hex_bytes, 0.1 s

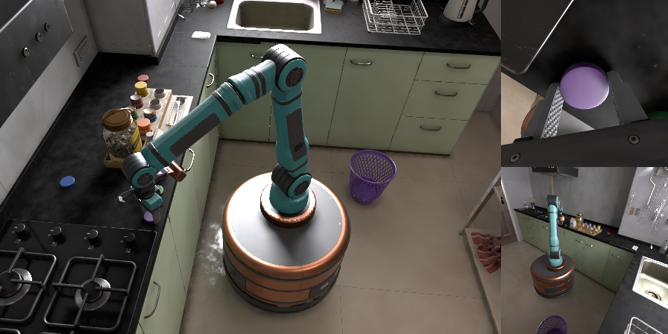R -316 1119 816, 0 100 0, -74 0 68, 49. Base. Camera 1953, 1 73 68, 100 -2 0

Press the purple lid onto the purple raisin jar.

7F88046F38017FF7F2AA1800800800
